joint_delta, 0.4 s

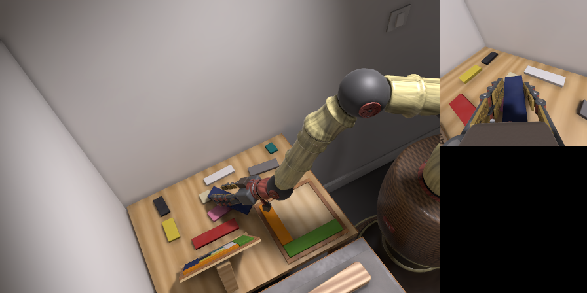R joints 15 29 35 94 39 -34 -8, 705 -285 64, 60 -53 -60, -72 -68 -12, 48. Torso joints 179. Base. Camera 760 414 1239, -8 -61 -79, -94 31 -14

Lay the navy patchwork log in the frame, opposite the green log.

R600363607626035449679492 B500500500
